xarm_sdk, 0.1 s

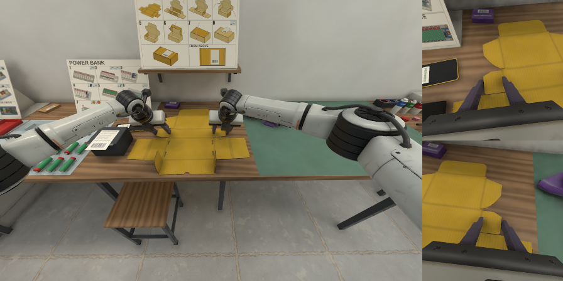R 689 -47 19, 50 7 -86, 2 -100 -7, 55. L 684 237 19, 50 -5 -86, 2 -100 7, 55. Base. Head 0 43. Camera 153 0 456, 73 0 -68, 0 -100 0
right.set_servo_cartesian([688.8, -47.2, 18.6, -175.4, -30.1, -1.4])
right.set_gripper_position(363)
left.set_servo_cartesian([684.3, 237.4, 19.1, 175.3, -29.9, 3.2])
left.set_gripper_position(368)
base.move(0.0, 0.0, 0.0)
head.move(0.0, 42.9)

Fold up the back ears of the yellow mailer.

right.set_servo_cartesian([688.8, -42.3, 19.2, -175.4, -30.0, -1.3])
right.set_gripper_position(364)
left.set_servo_cartesian([684.3, 233.0, 18.5, 175.3, -29.9, 3.2])
